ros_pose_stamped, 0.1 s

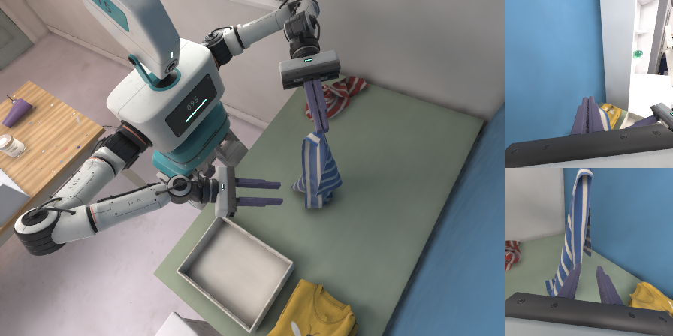R 501 -90 261, 69 58 -42, 64 -77 0, 37. L 573 29 468, 64 -73 -25, -75 -66 0, 2. Base. Camera 770 -321 1004, -43 30 -85, 80 57 -20
right_pose: {position: {x: 0.5011, y: -0.0896, z: 0.2608}, orientation: {x: -0.793, y: -0.288, z: -0.504, w: 0.184}}
right_gripper: {position: 0.0374}
left_pose: {position: {x: 0.5732, y: 0.0285, z: 0.4681}, orientation: {x: 0.722, y: -0.325, z: 0.556, w: 0.253}}
left_gripper: {position: 0.0025}
base: {forward: 0.0000, left: 0.0000, turn_left: 0.000}

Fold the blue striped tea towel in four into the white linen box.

right_pose: {position: {x: 0.5165, y: -0.0921, z: 0.2565}, orientation: {x: -0.769, y: -0.329, z: -0.504, w: 0.216}}
left_pose: {position: {x: 0.5731, y: 0.0285, z: 0.4679}, orientation: {x: 0.722, y: -0.325, z: 0.556, w: 0.253}}
left_gripper: {position: 0.0007}
base: {forward: -0.0002, left: -0.0001, turn_left: 0.000}
